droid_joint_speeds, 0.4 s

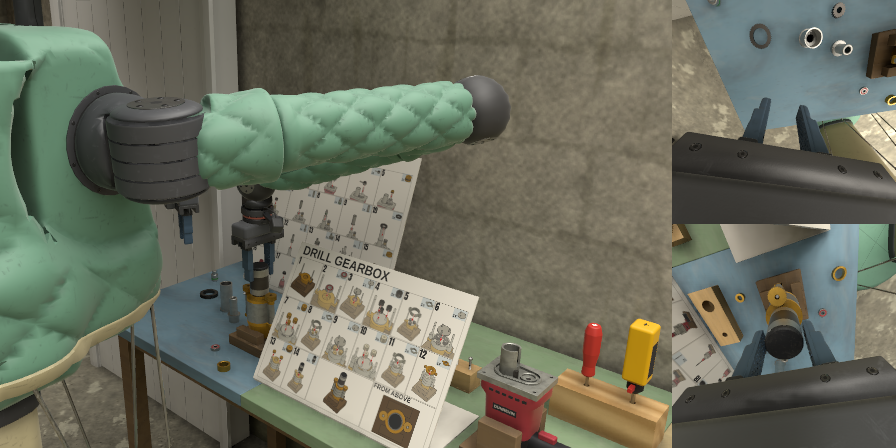R joints 94 30 -116 128 77 -69 -162, 524 -23 178, 0 0 -100, -99 15 0, 47. L joints 82 60 -100 131 -105 80 -138, 556 236 197, 0 0 -100, -51 -86 0, 34. Torso joints 748. Base. Camera -545 -955 762, 78 53 -32, 57 -82 1

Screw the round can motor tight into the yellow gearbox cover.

[-0.12, 0.06, 0.15, 0.01, -0.03, -0.12, 1.93, 0.99, 0.01, 0.00, 0.01, 0.01, 0.01, 0.01, 0.00, 0.69, -0.009, 0.000, 0.000, 0.000]
